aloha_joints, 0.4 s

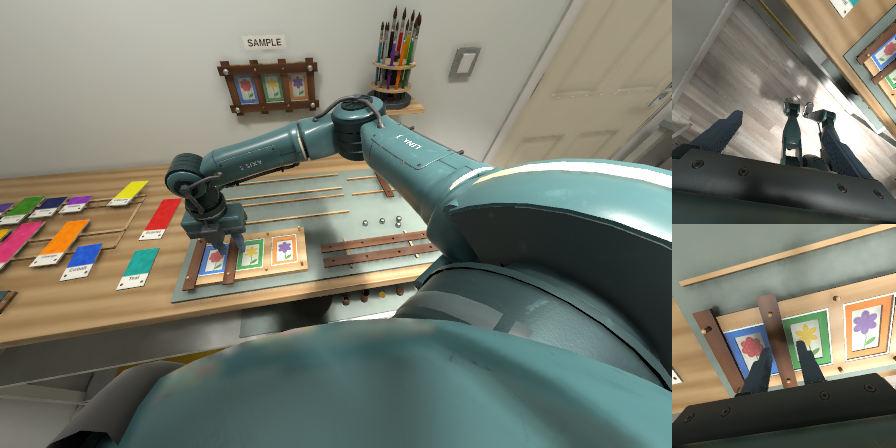R joints 87 20 -100 84 -92 79 94, 495 -64 909, 0 0 -100, -50 -86 0, 35. L joints 112 65 -85 125 -67 104 -116, 332 252 1129, 0 0 -100, 0 -100 0, 110. Torso joints 421. Base. Head -40 48. Camera 90 -50 1348, 51 -43 -74, -64 -77 0
[1.962, 1.137, -1.488, 2.189, -1.173, 1.823, -2.029, 1.00, 1.513, 0.356, -1.742, 1.461, -1.605, 1.377, 1.642, 0.31, 0.421, 0.000, 0.000, 0.000, -0.698, 0.836]

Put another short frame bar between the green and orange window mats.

[1.960, 1.138, -1.489, 2.191, -1.176, 1.821, -2.029, 1.00, 1.549, 0.598, -1.750, 1.609, -1.595, 1.384, 1.544, 0.34, 0.422, 0.000, 0.000, 0.000, -0.695, 0.835]
